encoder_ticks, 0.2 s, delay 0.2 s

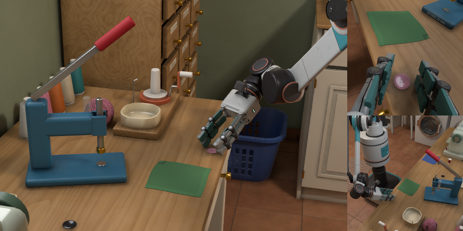R joints 58 75 136 53 111 75, 552 -482 32, 45 70 -56, 84 -55 0, 44. Torso joints 95. Camera 370 886 733, 19 -89 -42, -98 -22 2
2710,2903,3592,2656,3306,2904,44,95

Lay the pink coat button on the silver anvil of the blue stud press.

2710,2904,3592,2656,3306,2905,26,96
